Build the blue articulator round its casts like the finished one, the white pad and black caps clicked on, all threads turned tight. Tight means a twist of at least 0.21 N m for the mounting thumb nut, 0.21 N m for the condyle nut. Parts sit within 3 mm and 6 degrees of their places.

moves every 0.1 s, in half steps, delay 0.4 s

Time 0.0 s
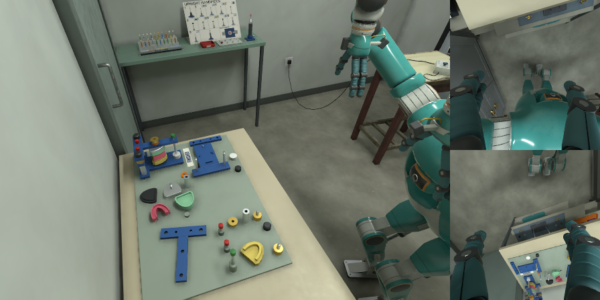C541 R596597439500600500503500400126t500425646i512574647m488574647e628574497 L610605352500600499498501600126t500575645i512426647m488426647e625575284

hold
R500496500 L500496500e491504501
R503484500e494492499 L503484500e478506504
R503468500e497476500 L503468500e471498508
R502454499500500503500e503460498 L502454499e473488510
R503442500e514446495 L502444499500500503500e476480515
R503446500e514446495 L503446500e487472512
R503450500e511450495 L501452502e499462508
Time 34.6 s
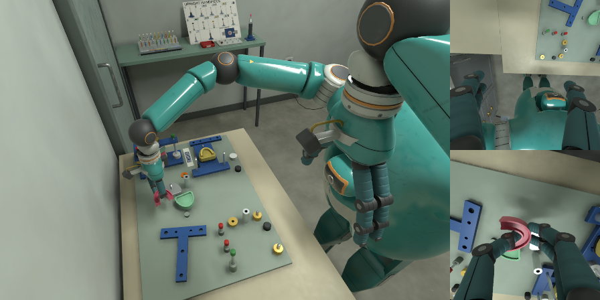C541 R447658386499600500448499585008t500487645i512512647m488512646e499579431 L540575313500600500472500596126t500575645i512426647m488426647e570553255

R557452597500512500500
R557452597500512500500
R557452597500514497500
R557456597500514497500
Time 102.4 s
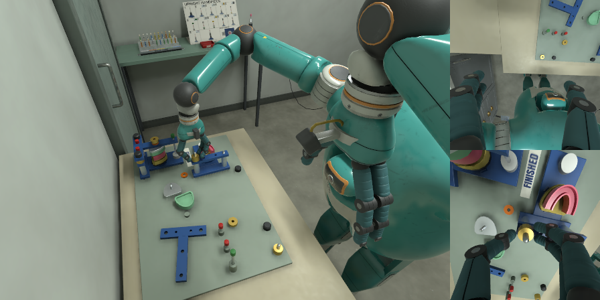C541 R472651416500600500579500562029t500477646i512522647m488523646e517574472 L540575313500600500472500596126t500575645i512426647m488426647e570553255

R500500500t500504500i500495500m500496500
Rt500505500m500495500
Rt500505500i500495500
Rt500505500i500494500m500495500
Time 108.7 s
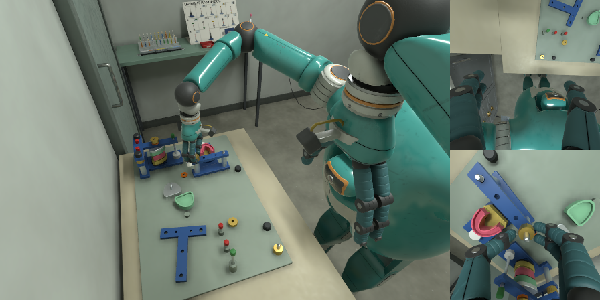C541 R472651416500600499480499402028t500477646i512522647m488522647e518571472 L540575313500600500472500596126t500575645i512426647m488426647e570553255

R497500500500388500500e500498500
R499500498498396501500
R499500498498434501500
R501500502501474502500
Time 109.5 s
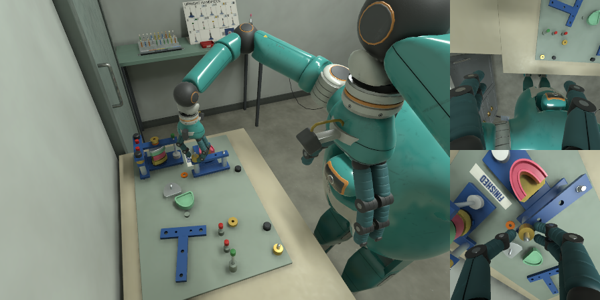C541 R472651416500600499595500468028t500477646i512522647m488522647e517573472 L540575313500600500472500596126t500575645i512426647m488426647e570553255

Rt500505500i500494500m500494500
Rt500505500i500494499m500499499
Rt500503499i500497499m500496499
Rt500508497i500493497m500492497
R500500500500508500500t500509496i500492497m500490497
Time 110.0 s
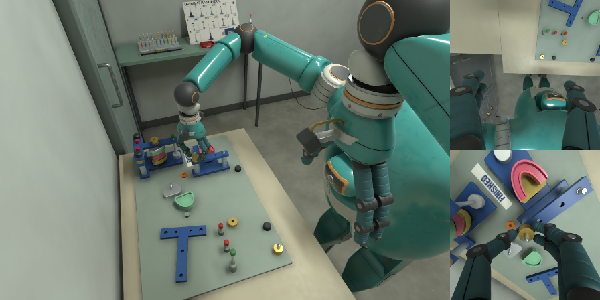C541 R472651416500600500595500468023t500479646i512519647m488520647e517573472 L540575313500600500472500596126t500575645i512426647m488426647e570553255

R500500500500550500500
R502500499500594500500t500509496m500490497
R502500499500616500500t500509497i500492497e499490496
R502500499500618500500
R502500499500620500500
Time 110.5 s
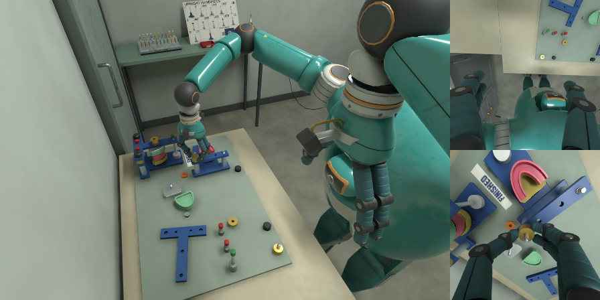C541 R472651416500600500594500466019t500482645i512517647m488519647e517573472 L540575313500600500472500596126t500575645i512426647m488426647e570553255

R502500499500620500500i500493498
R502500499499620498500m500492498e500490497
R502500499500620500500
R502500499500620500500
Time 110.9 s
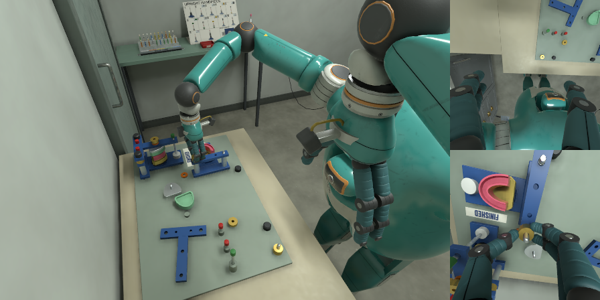C541 R472651416500600500544500410019t500481645i512516647m488518647e517571472 L540575313500600500472500596126t500575645i512426647m488426647e570553255

R502502499500620500500m500492497
R502502499500620500500e498494497
R502502499500612500500
R502500499500570500500
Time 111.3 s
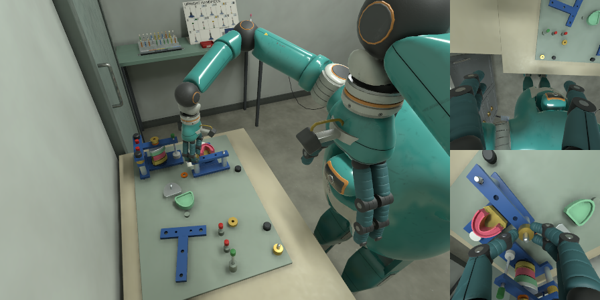C541 R473651416500600500459500409019t500481645i512516647m488518647e517570471 L540575313500600500472500596126t500575645i512426647m488426647e570552255

R500500500500526500500t500511496i500492497m500490497
Rt500512496i500491497m500489497
Rt500513495i500490496m500488496
Rt500518493i500487495m500485495
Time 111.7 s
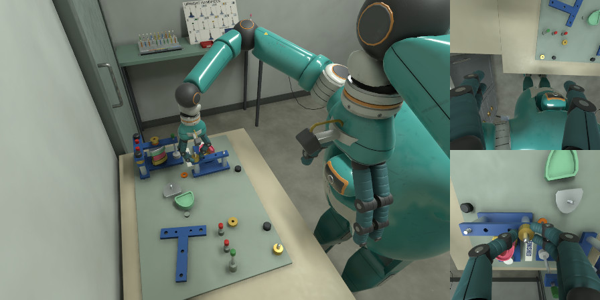C541 R473651416500600500404500472019t500482645i512516647m488519647e517569471 L540575313500600500472500596126t500575645i512426647m488426647e570553255

R500504500t500530483i500476489m500474488
R500508500500508500500t500542470i500466481m500464480
R500508500500544500500i500466481m500464480
R500508500499582498500e497494495
R499508498499600498500i500466481e498492494
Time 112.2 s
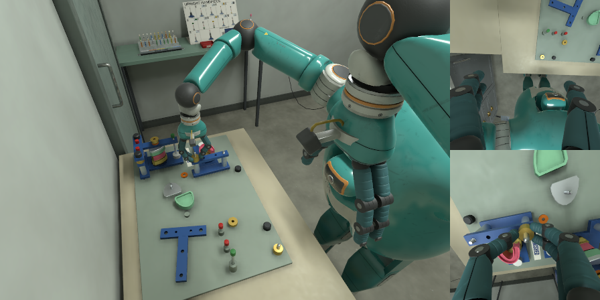C541 R473651416500600500401500483017t500482645i512516646m488518647e517569471 L540575313500600500472500596126t500575645i512426647m488426647e570553255

R499508498500598500500t500540472e497496495
R500508500502562499500e498500497
R502508503500524497500i500469483m500461479e497502500
Re500502500
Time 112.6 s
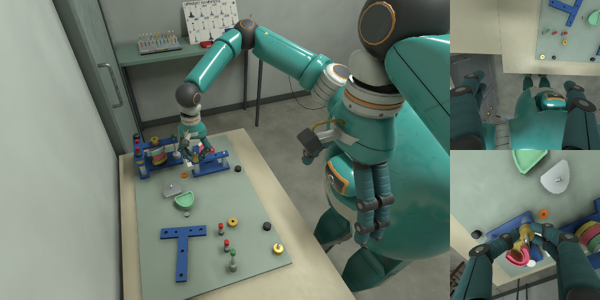C541 R473651415500600499403500523015t500484644i512515646m488518646e517569471 L540575313500600500472500596126t500575645i512426647m488426647e570553255

Rt500538474
R503510505500506497500
R501510504500530497500
R501510504500556497500
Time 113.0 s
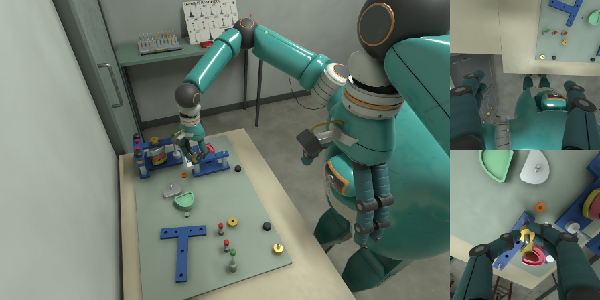C541 R472651415499600500417500556014t500485643i512513646m488519647e517568470 L540575313500600500472500596126t500575645i512426647m488426647e570553255

R501510504499570498500
R502510503499568498500
R506510505500544497500i500472484m500459477e498496497
Rt500531478i500485491m500458478
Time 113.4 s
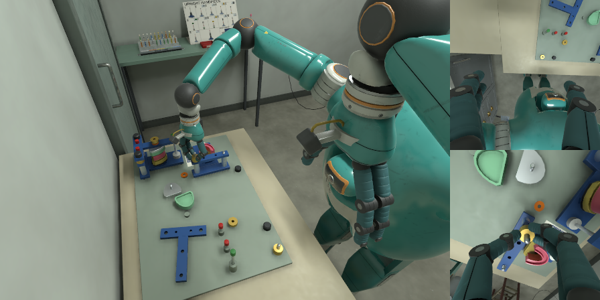C541 R472651415499600500426500567014t500485643i512513646m488519647e517568470 L540575313500600500472500596126t500575645i512426647m488426647e570553255

hold
hold
R503512508t500524485i500490494m500467486
R503510508t500509496i500497498m500488497
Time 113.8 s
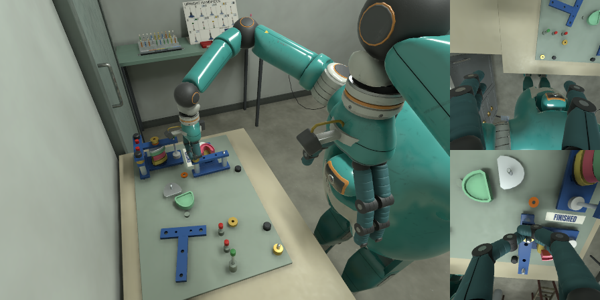C541 R472651414499600499456501590000t500493640i512496638m488522648e517567469 L540575313500600500472500596126t500575645i512426647m488426647e570552255

R502510506t500499500i500501500m500501500
R502504506t500498500i500502500m500502500
R501482504t500497500i500502500m500503500
R504456499502496499500t500496501i500503500m500504500
R516438481500478500500t500491502i500517504m500503499
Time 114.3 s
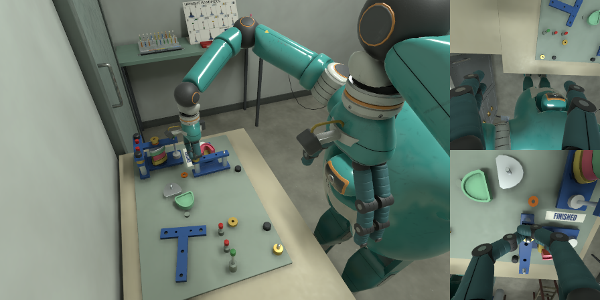C541 R472650415500600499457501590000t500492640i512496639m488522648e517567469 L540575313500600500472500596126t500575645i512426647m488426647e571552255

R532442462500456500500t500489504i500521506m500500499
R550474439500428500500t500489504i500520506
R563508420500408500500i500513504e482490468
R572528412500398500500t500496502i500507502e472494454
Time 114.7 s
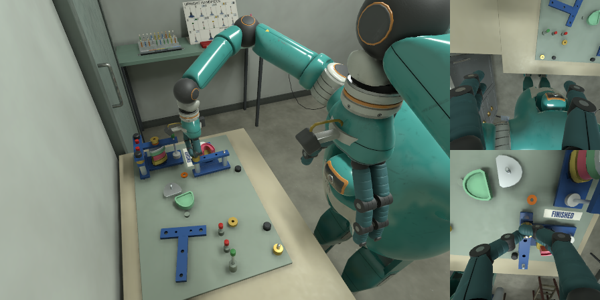C541 R473646415500600499456501590005t500489640i512499639m488525648e518566470 L540575313500600500472500596126t500575645i512426647m488426647e570552255

R572528412500396500500t500497501m500499500e467500447
R572528412500396500500e465504441
R573530413500398500500i500501500e465506434
R575530412500396500500e464510422
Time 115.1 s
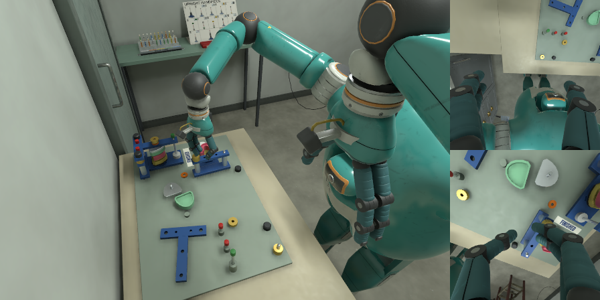C541 R483640403500600499419501558028t500478645i512520645m488525647e517563467 L540575313500600500472500596126t500575645i512426647m488426647e570553255

R572526412500396500500i500501500e467512416
R573530413502396499500e468518407
R572526412499398498500e474520403
R574528410499396498500e481520398
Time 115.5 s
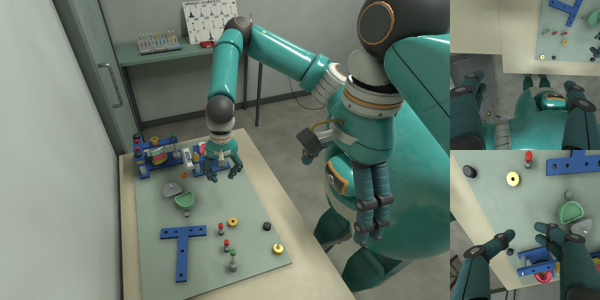C541 R498646384500600500401500485032t500475645i512523646m488525647e509563454 L540575313500600500472500596126t500575645i512426647m488426647e570553255

R574526410499396498500e489522392
R573526413499398498500e496526392
R569528418500404500500e503530397
R552528438498426501500e506528419
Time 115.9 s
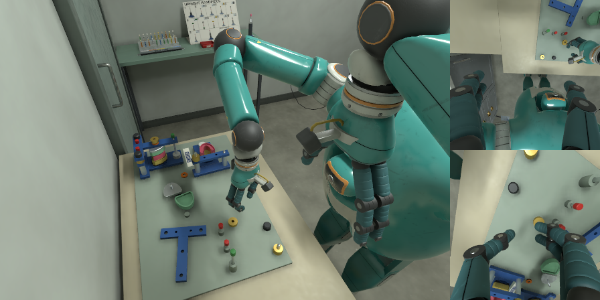C541 R514652365500600501440501420032t500475646i512524646m488525647e503567434 L540575313500600500472500596126t500575645i512426647m488426647e570553255

R532524459497452500500e507522448
R517518483499476498500
R504506495
hold
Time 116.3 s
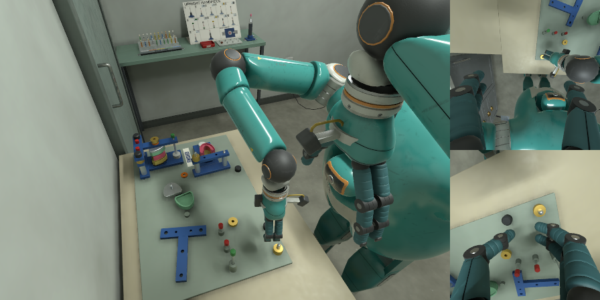C541 R529658347500600501511501401032t500475646i512524646m488525647e502572410 L540575313500600500472500596126t500575645i512426647m488426647e570553255

hold
R500516500i500501500
R502534499
R502544499
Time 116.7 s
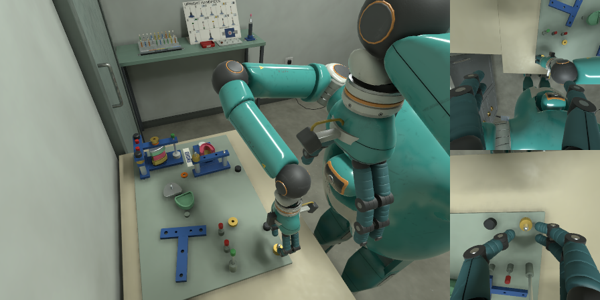C541 R534661341500600500533500406032t500475646i512524646m488525647e503575403 L540575313500600500472500596126t500575645i512426647m488426647e570553255

R500540500
R498526501
hold
hold
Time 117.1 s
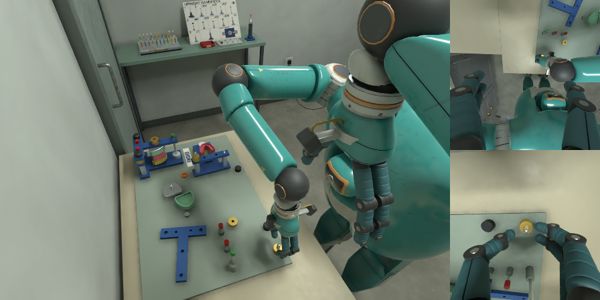C541 R534665341500600500533500406032t500475646i512524646m488525647e502577402 L540575313500600500472500596126t500575645i512426647m488426647e570553255

hold
Rt500505500i500496500m500494499
hold
Rt500505500i500496500m500494500
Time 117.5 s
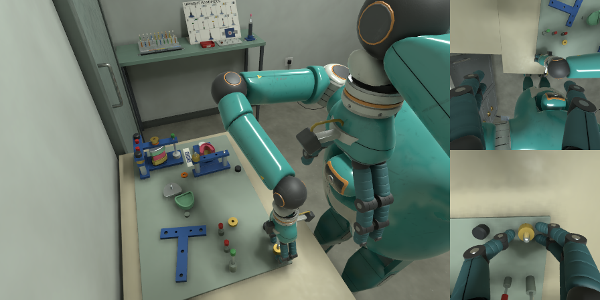C541 R534671341500600500533500406033t500475646i512525646m488525647e502581402 L540575313500600500472500596126t500575645i512426647m488426647e570553255

Rt500505500i500496500m500495500
Rt500505500i500496500m500495500
Rt500500499i500496500m500500499
Rt500502499i500499500m500498499
Rt500507497i500497498m500495498
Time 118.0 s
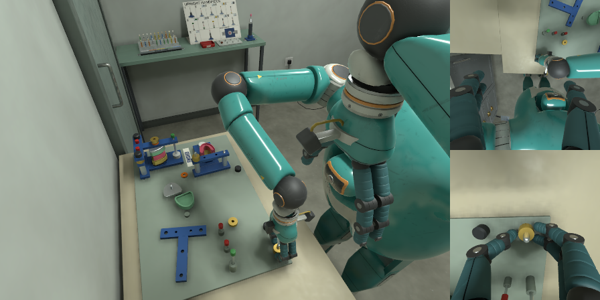C541 R534671341500600500533500406024t500479646i512521646m488520646e502581402 L540575313500600500472500596126t500575645i512426647m488426647e570553255

Rt500511497i500495498m500492498
Rt500509497m500493498
R501488502
R499468506500496500500
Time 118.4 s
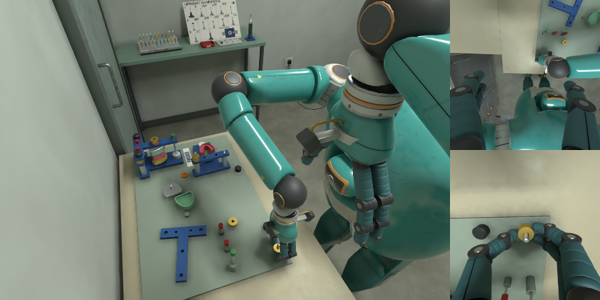C541 R534671341500600500533500406022t500480646i512519647m488519647e502581402 L540575313500600500472500596126t500575645i512426647m488426647e570553255

R487458527500480500500t500507498
R471462563500454500500e491466573
R456468593500434500500t500508497i500494498m500492498e491468605
R451472604500426500500t500509496i500493498e497474620
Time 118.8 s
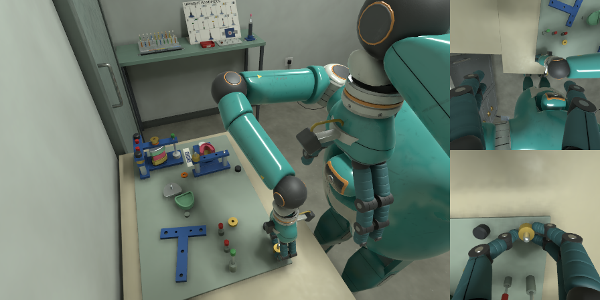C541 R534670342500600500533500406020t500482645i512519646m488518647e502581402 L540575313500600500472500596126t500575645i512426647m488426647e570553255

R451472607501424502500t500511496m500491497
R454472607501422502500
R452472608503422500500i500493498
R451472607503422500500
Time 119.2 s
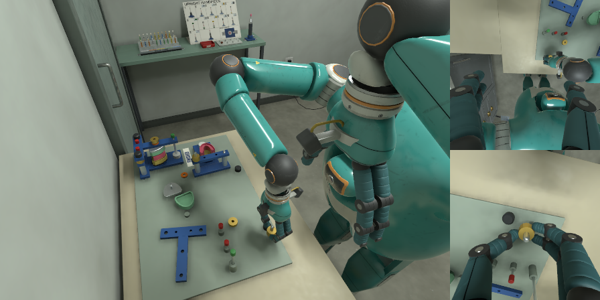C541 R528662353500600500559500419020t500482645i512519646m488518646e500574416 L540575313500600500472500596126t500575645i512426647m488426647e570553255

R451472607502420499500e552486620
R452472608502420499500e563484615
R454472607501422502500
R453472610501422502500
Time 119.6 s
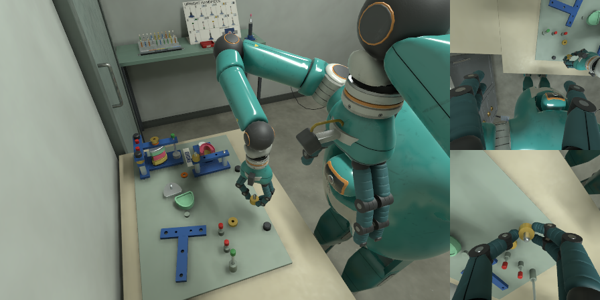C541 R518656376500600499593500464019t500482645i512519646m488518647e504570445 L540575313500600500472500596126t500575645i512426647m488426647e570553255

R454472607503422500500
R456472603502424499500
R463486583500436500500
R475512555500458500500
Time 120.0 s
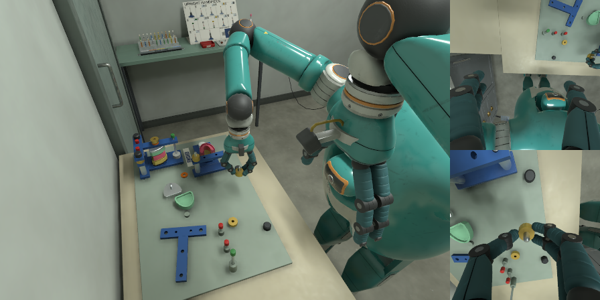C541 R508650399501600499598500520019t500482645i512519646m488518647e517568470 L540575313500600500472500596126t500575645i512426647m488426647e570553255

R487524527503478500500
R494514509501490502500
hold
R502498499500500500500
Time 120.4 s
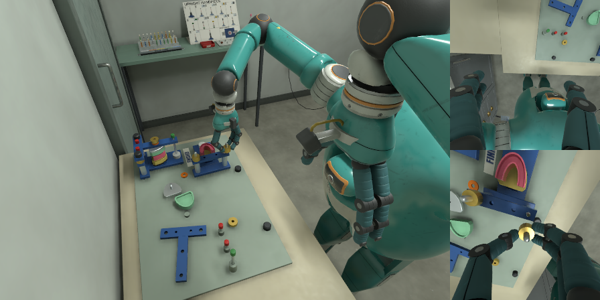C541 R499645420501600498574500567019t500482645i512519646m488518647e532569486 L540575313500600500472500596126t500575645i512426647m488426647e570553255

hold
hold
R499504498
R500510497
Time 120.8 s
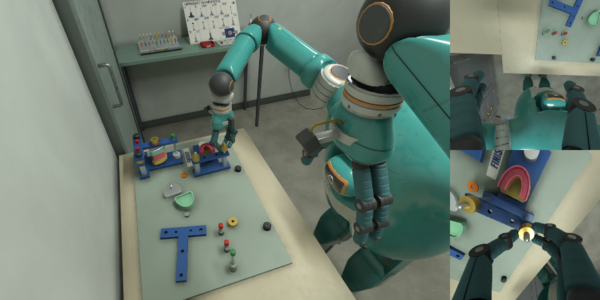C541 R497648424500600499567501574019t500482645i512519646m488518647e533570487 L540575313500600500472500596126t500575645i512426647m488426647e570553255

R500514497
R502514499
hold
hold
